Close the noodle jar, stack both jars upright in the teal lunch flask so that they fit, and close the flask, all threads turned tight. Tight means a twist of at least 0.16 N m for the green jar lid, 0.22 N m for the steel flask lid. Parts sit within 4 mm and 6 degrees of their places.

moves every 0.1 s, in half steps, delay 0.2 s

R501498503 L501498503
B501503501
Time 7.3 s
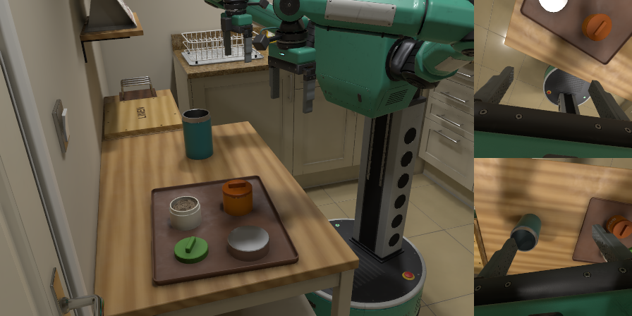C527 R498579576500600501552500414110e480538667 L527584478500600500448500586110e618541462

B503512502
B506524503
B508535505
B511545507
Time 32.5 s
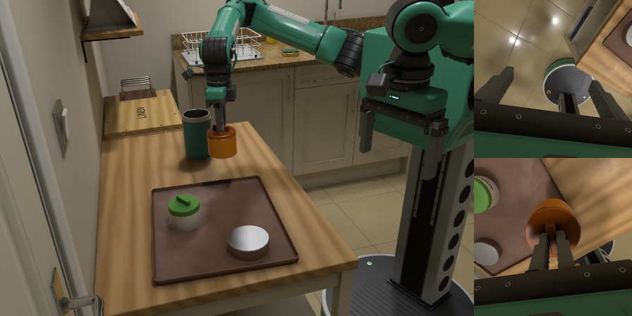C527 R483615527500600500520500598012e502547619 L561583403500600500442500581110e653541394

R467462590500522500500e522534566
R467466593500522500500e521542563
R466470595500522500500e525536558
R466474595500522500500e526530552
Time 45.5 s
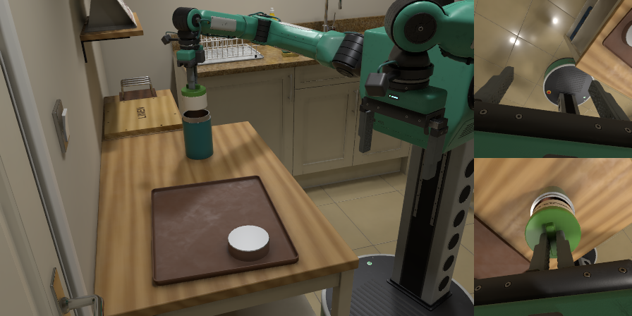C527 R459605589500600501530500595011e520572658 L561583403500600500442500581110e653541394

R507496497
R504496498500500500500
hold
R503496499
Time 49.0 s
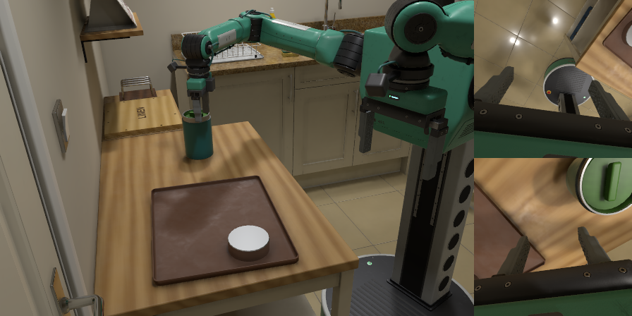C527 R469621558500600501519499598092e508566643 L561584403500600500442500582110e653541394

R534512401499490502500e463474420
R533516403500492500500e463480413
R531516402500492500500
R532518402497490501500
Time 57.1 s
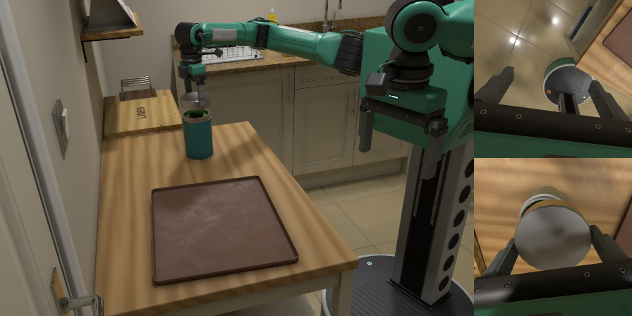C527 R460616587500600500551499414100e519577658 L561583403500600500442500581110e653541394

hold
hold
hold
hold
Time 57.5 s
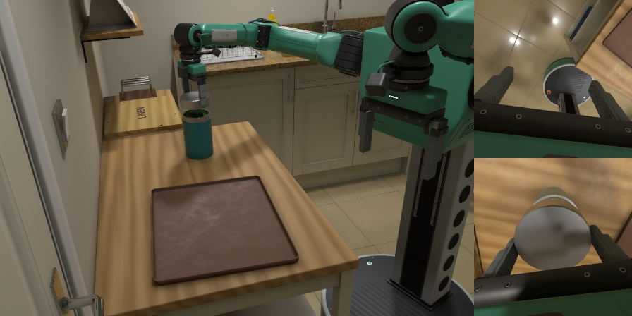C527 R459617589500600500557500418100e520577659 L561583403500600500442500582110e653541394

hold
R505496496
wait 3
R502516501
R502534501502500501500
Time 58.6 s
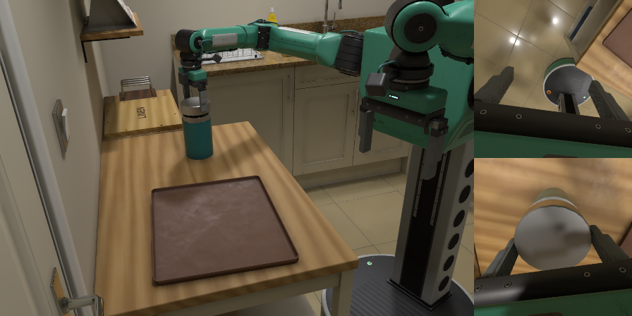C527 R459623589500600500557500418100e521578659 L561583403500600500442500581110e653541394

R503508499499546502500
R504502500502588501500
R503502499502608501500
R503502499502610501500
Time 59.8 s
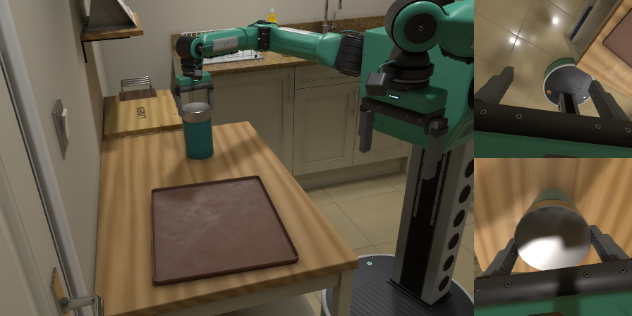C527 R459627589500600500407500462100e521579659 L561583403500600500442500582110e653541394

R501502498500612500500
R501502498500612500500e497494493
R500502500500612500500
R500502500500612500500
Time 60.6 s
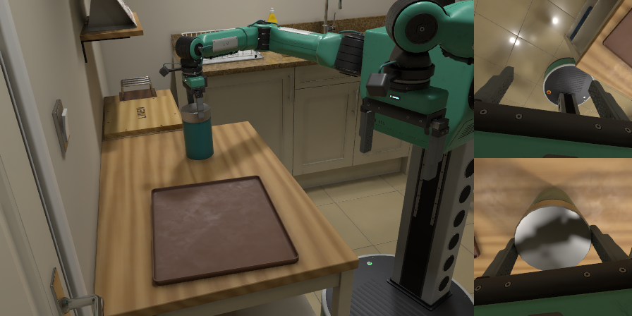C527 R459627588501600500481500598100e520579659 L561583403500600500442500581110e653541394

R501502503500612500500e501496498
R500502504500614500500
R500502504500614500500
R502502504500612500500
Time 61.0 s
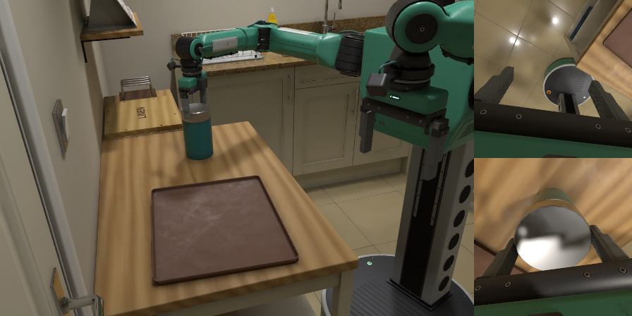C527 R459627588500600500551500586100e521579659 L561583403500600500442500581110e653541394

R505502503500612500500
R505504503500604500510
R505504503500566500500
R503498502500524500500
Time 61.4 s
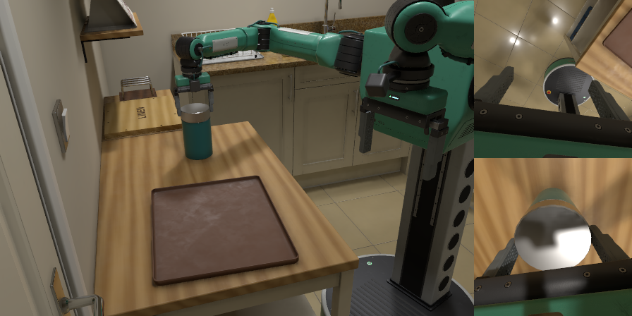C527 R459627589500600499600500509104e521579660 L561584403500600500442500581110e653541394

R503496499
hold
hold
hold
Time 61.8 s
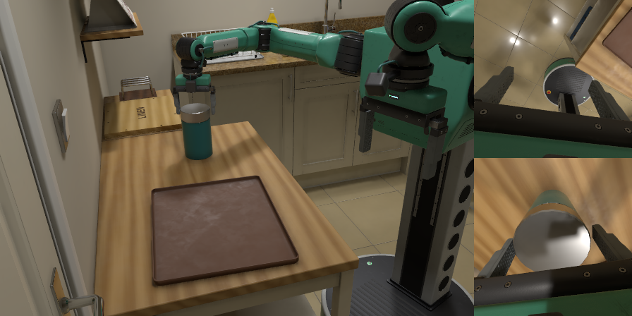C527 R459628589500600500599500490110e521580660 L561583403500600500442500582110e653541394

R501494498
R499490494502492501500e492488490
R499492494502456501500
R501496498500418500500
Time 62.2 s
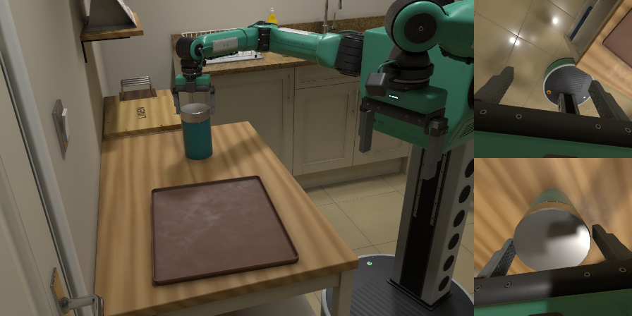C527 R459628589500600500600500491110e521579660 L561583403500600500442500582110e653541394

R503498502500400500500
R502498501500396500500
R503498499500394500500
R503498499500394500500
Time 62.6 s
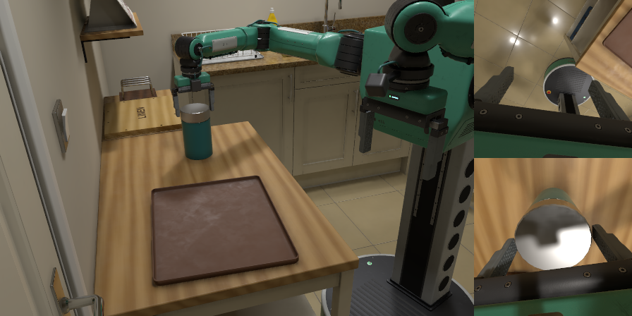C527 R458627588500600500587500549110e520578659 L561583403500600500442500582110e653540394

R503498499500396500500
R503498499500396500500
R503498499499394502500e499494497 Le494500501
R502496501499394502500
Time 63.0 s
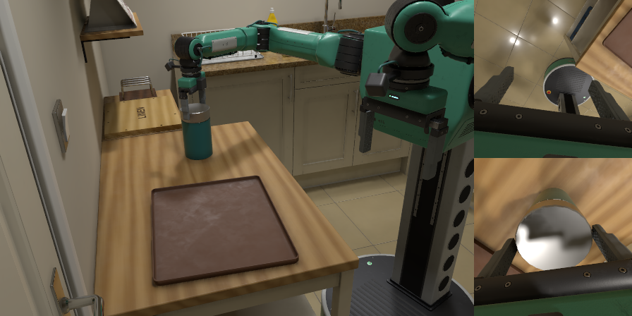C527 R458627588500600500527500596110e520579659 L561583403500600500442500581110e653540394

R502496501500396500500
R504498500500396500500
R503498499500394500500
R503498499500394500500
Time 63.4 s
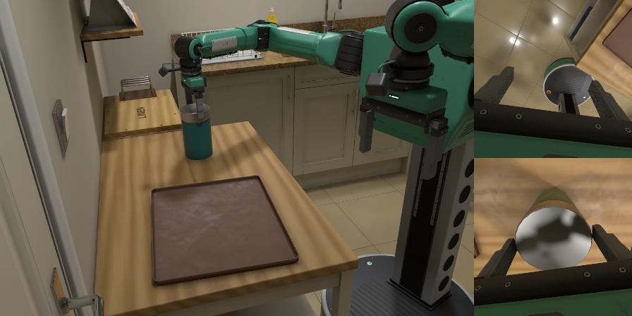C527 R458627588500600500451500587110e520578659 L561583403500600500442500582110e653540394

R503498499500396500500
R503498499500396500500
R502498501500396500500e498494496 Le494500501
R502498501500394500500
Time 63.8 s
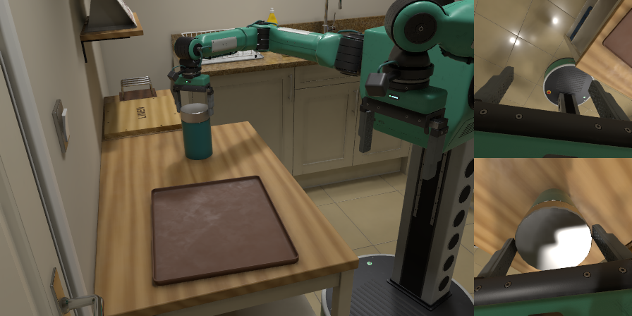C527 R458627588501600500402501517110e520579659 L561583403500600500442500582110e653540394

R503496499500394500500
R504498500500396500500
R503498499500396500500
R503498499500402500500
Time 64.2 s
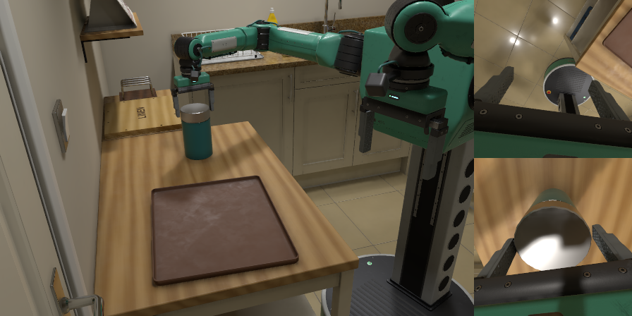C527 R458627588500600500418501443110e520579659 L561583403500600500442500582110e653540395

R503498499500438500500
R502498501500478500500
hold
R503496499500500500460
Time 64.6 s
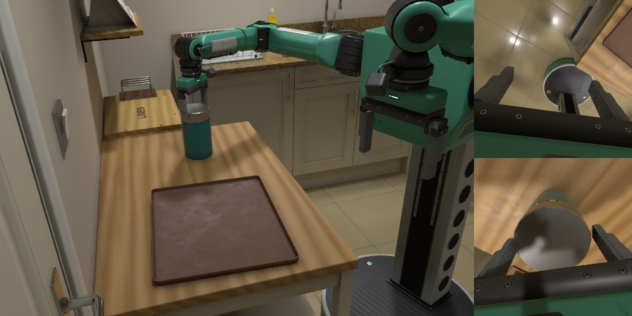C527 R458627588500600501453501412110e520579659 L561583403500600500442500582110e653540395

R503496499500500500460
R503498499500500500460
R503498499500500500490
R503498499500500500490
R503496499500500500490
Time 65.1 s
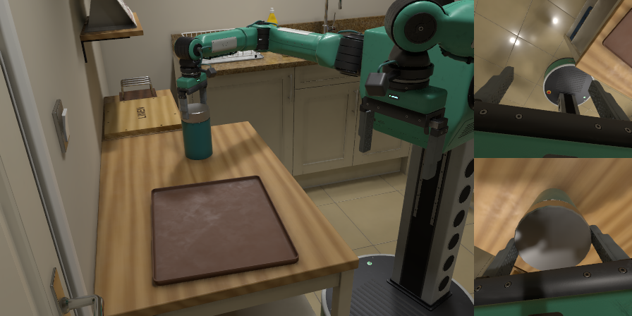C527 R458627588500600500453500411100e520579659 L561583403500600500442500582110e653540395

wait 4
R503498499500548500500
R503500499500594500500e496492495 Le494500501
R503502499500610500500
R503502499500610500500
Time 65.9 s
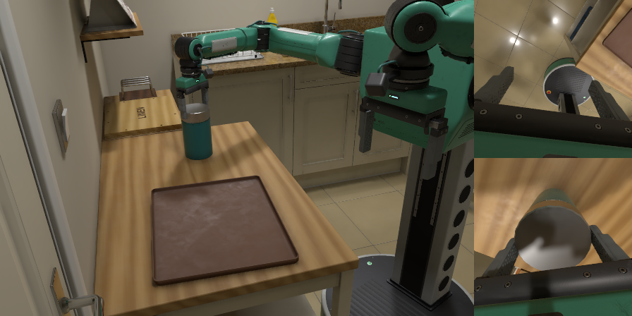C527 R458627588500600500426500432100e520579659 L561583403500600500442500582110e653540395

R503504499500610500500
R503504499500612500500
R503504499500612500500
R503504499500612500500
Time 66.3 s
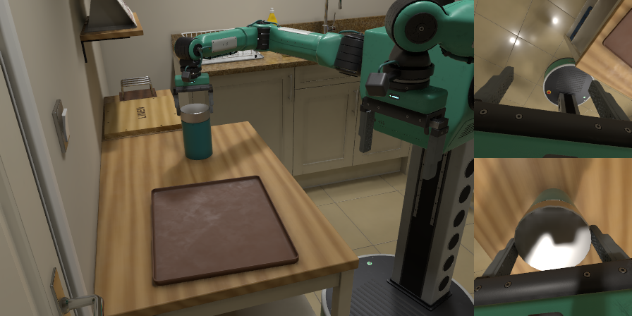C527 R458628588500600500400500498100e520579659 L561583403500600500442500582110e653540395

R503506499500612500500
R503506499500610500500e498496496
R503506499500610500500 Le495508497
R503506499500612500500
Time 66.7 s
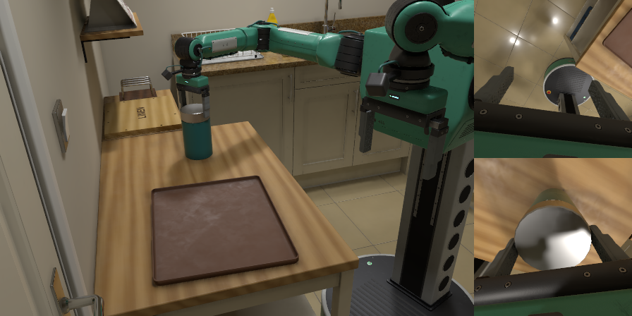C527 R458628588500600500439500579100e520579659 L561583403500600500442500582110e653540395

R503506499500612500500
R503506499500612500500
R503506499500612500500e498494496
R503506499500610500500
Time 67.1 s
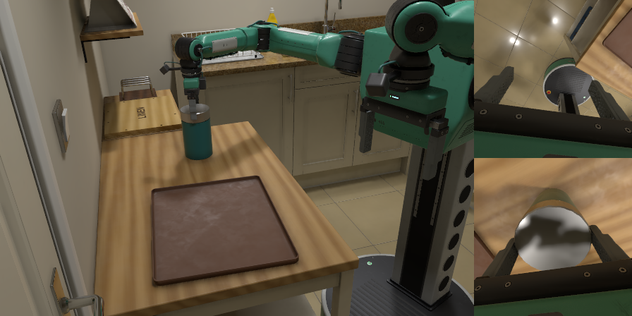C527 R458628588500600500518500598100e520579659 L561583403500600500442500581110e653541394

R503506499500610500500
R503506499500612500500
R503506499500612500500
R503506499500612500500
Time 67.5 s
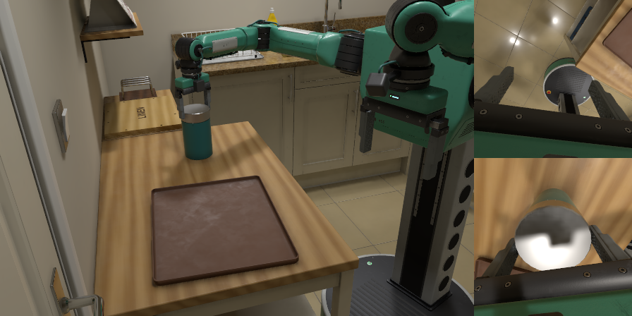C527 R458628588500600500579500561100e520579659 L561583403500600500442500582110e653540394

R503506499500612500500
R503506499500604500510
R503506499500564500500e498494496 Le496500502
R503502499500522500500
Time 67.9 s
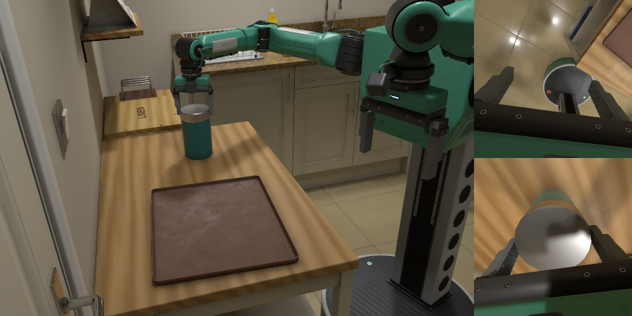C527 R458628588500600500599500483102e520579659 L561583403500600500442500581110e653540394

R503494499
R504496500500500500500
hold
hold
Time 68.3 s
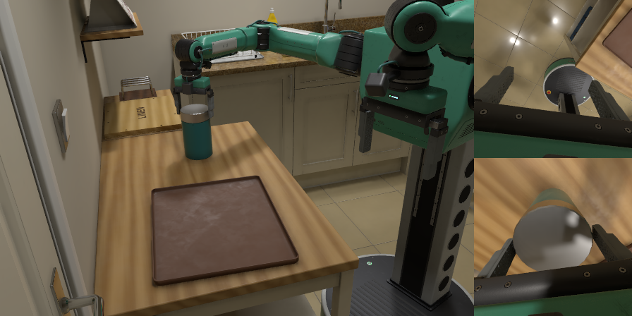C527 R458629588500600500594500465110e520578659 L561583403500600500442500581110e653540394

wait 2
R503496499500458500500
R503496499500414500500
R503496499500398500500
R503496499500398500500
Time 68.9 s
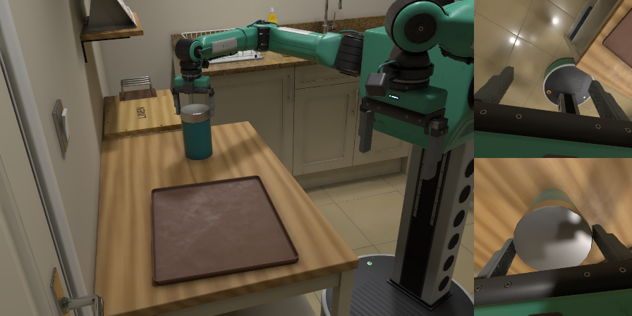C527 R458629588500600500600500495110e520579659 L561583403500600500442500582110e653540394

R502496501500398500500
R502496501499398502500
R503496499499398502500
R504498500500398500500e498492496 Le494500501
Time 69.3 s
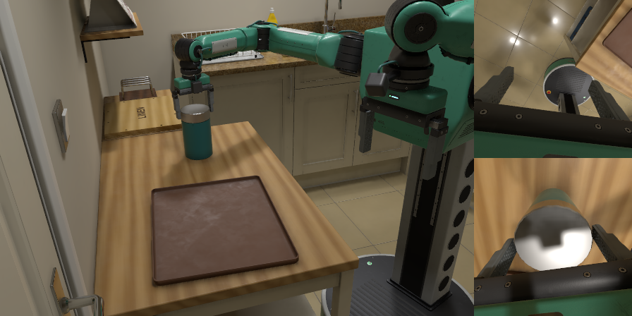C527 R458628588500600500576500565110e520579659 L561583403500600500442500582110e653540394

R503496499500398500500
R503494499500398500500
R504498500500398500500
R503498499500398500500
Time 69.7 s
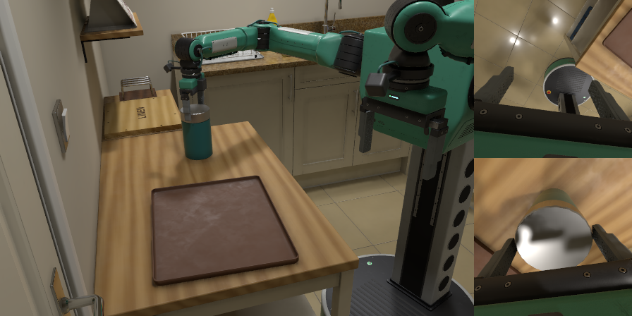C527 R458628588500600500519500598110e520578659 L561583403500600500442500581110e653540395

R503496499500398500500
R503496499500396500500
R502496501500398500500
R502498501500398500500
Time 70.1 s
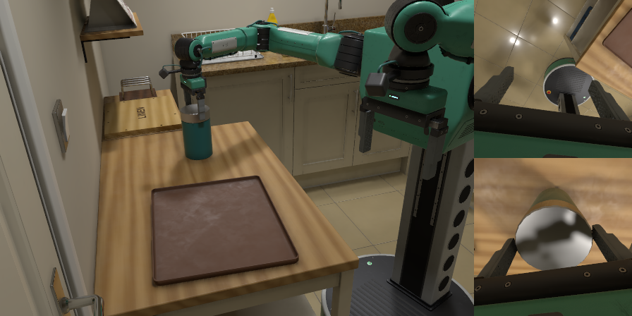C527 R459628588501600500437500578110e520579659 L561583403500600500442500582110e653540395

R503498499500398500500e498496496
R503498499500398500500
R503496499500398500500
R503498499500404500500
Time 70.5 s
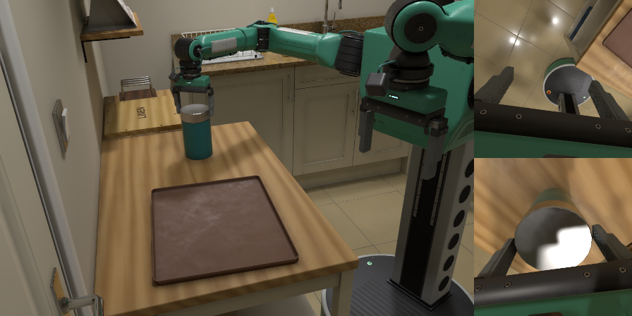C527 R458628588501600501403500523110e520579659 L561583403500600500442500582110e653540395

R503498499500440500500
R502498501500478500500
hold
R503498499500500500460
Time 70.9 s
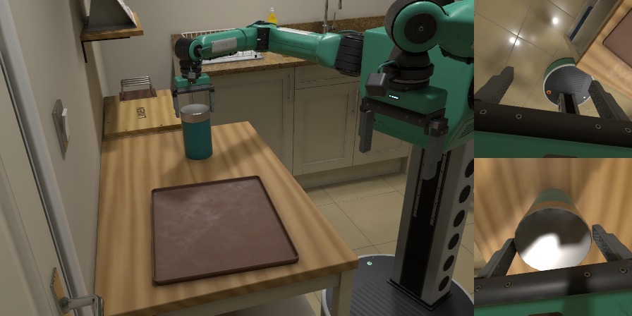C527 R458628588500600501406501467110e520579659 L561583403500600500442500582110e653540394

R503498499500502500460
R503498499500502500460
R503496499499500502490
R503496499500500500490
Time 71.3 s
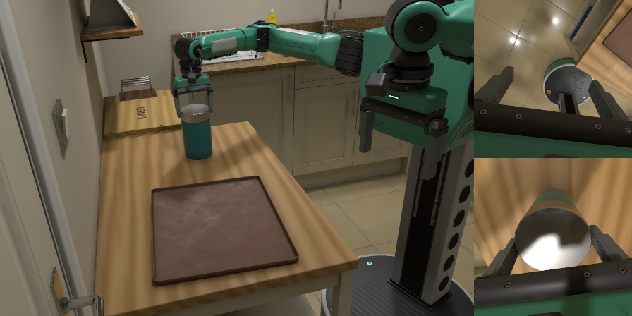C527 R458628588500600501405501468100e520579659 L561583403500600500442500582110e653540394

R503496499500500500490
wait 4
R503500499
R503504499500506500500
R503506499500540500500
